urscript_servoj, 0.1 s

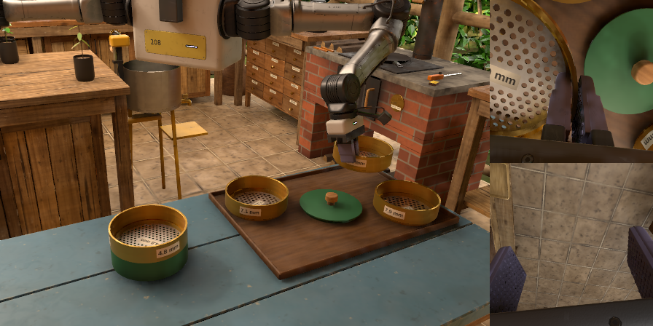R joints 82 60 -72 101 88 -100 -122, 519 -363 261, 2 1 -100, -32 -95 -2, 94. L joints 76 112 -103 128 -121 67 96, 237 577 108, 10 27 -96, 94 -33 0, 6. Torso joints 383. Base. Camera 1329 707 589, -84 -32 -43, -37 93 4
servoj([1.4239, 1.0524, -1.2506, 1.7607, 1.5292, -1.7509, -2.1215]) # right
rq_move(0) # right
servoj([1.3292, 1.9497, -1.8038, 2.2325, -2.1144, 1.1679, 1.6828]) # left
rq_move(238) # left
set_torso([0.383])
set_base([0.000, 0.000, 0.0000])

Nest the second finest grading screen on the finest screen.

servoj([1.3350, 1.8457, -1.7179, 2.2266, -2.0670, 1.2427, 1.6212]) # left
rq_move(255) # left
